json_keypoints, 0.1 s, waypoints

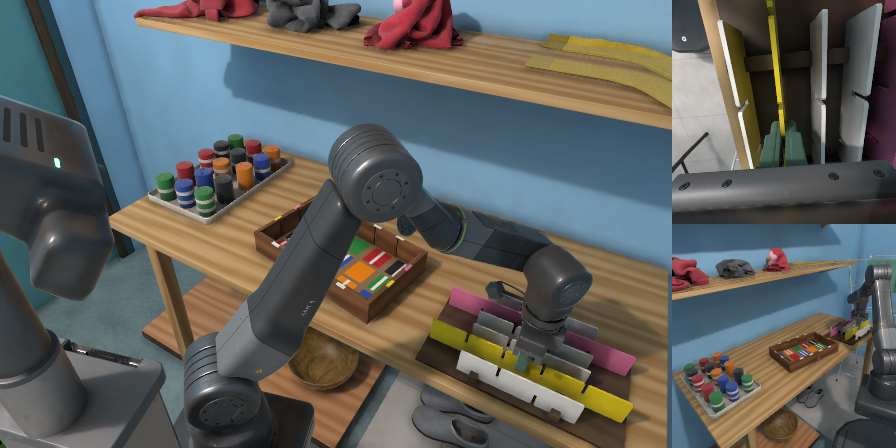R 276 -515 56, 0 0 -100, 95 -30 0, 3. Base. Camera -315 -293 768, 78 19 -60, 24 -97 1
{"arm": {"points": [275.4, -515.1, 176.4, 264.5, -511.3, 56.4, 286.8, -518.3, 56.4]}, "base": [0.0, 0.0, 0.000]}

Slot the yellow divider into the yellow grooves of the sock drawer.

{"arm": {"points": [281.9, -502.8, 227.9, 272.7, -499.7, 107.9, 291.8, -505.7, 107.9]}, "base": [-0.1, 0.0, 0.000]}
